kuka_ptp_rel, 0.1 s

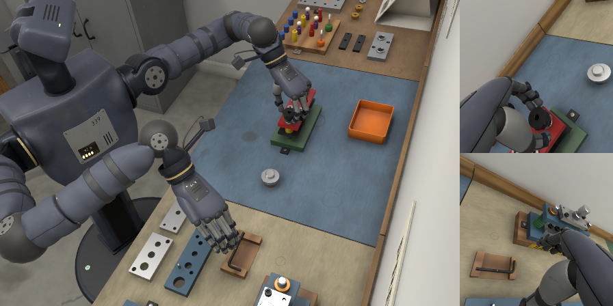R joints 103 10 -76 85 -115 97 -110, 573 37 153, 0 0 -100, 100 0 0, 96, tips 15 -12 123, 21 106 124, 4 106 125, -13 107 122, -28 104 102. L joints 16 88 13 118 85 -84 27, 441 413 117, 0 0 -100, -100 2 0, 40, tips 15 -19 124, 24 -74 125, 7 -75 125, -10 -41 65, -21 -39 59. Torso joints 552. Camera 1002 -218 915, -54 40 -74, 68 73 -10

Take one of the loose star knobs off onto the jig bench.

R: PTP_REL {A1 0.00, A2 0.03, A3 0.01, A4 0.06, A5 0.01, A6 0.01, A7 0.02}
L: PTP_REL {A1 1.68, A2 1.82, A3 -3.57, A4 -3.90, A5 7.93, A6 2.25, A7 -13.22}
L: GRIP(40.0)
L: SET_ring({ring_x -0.1, ring_y 1.0, ring_z 1.0})
